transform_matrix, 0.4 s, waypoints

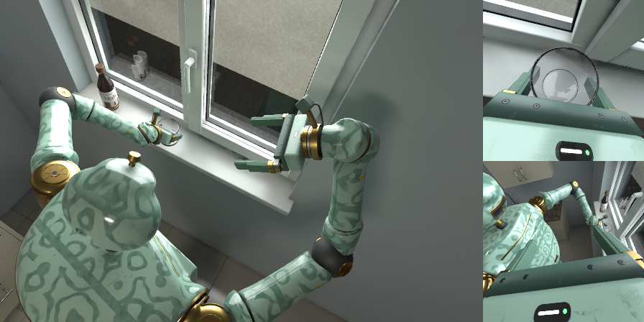R 329 -67 632, -35 81 -46, 92 39 -2, 110. L 492 400 74, 70 16 -70, 21 -98 -2, 91. Camera -29 -257 1191, 47 26 -84, 64 -76 12
right matrix: -0.163 0.922 -0.352 0.329 0.433 0.387 0.814 -0.067 0.887 -0.020 -0.462 0.632; gripper: 0.110
left matrix: 0.688 0.207 0.696 0.492 0.131 -0.978 0.161 0.400 0.714 -0.019 -0.700 0.074; gripper: 0.091

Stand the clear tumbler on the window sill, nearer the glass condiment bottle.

right matrix: -0.164 0.922 -0.351 0.328 0.434 0.387 0.814 -0.067 0.886 -0.019 -0.463 0.633
left matrix: 0.682 0.236 0.692 0.474 0.150 -0.971 0.183 0.482 0.716 -0.021 -0.698 0.068; gripper: 0.087
